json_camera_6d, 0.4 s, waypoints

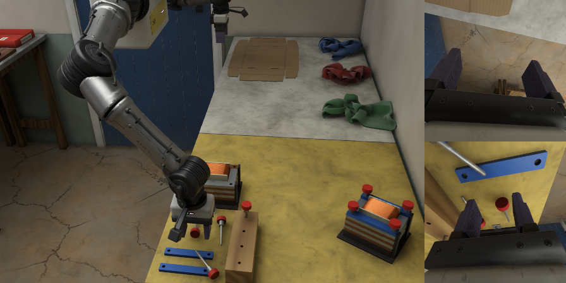R -41 216 1044, 5 79 61, -99 -5 15, 49. L 42 -460 1859, 4 84 54, -13 54 -83, 94. Base. Camera 793, -4 -84 -54
{"right": {"position": [-0.041, 0.216, 1.044], "rotation": [-0.153, 0.611, -0.777, -0.987, -0.051, 0.154], "gripper": 0.049}, "left": {"position": [0.042, -0.460, 1.859], "rotation": [0.990, 0.036, -0.134, -0.132, 0.538, -0.833], "gripper": 0.094}, "base": [0.000, 0.000, 0.000]}

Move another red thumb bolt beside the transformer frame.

{"right": {"position": [-0.032, 0.233, 0.984], "rotation": [-0.668, 0.449, -0.593, -0.741, -0.337, 0.581], "gripper": 0.094}, "left": {"position": [0.042, -0.461, 1.859], "rotation": [0.990, 0.036, -0.134, -0.132, 0.538, -0.833], "gripper": 0.094}, "base": [0.001, 0.000, 0.000]}
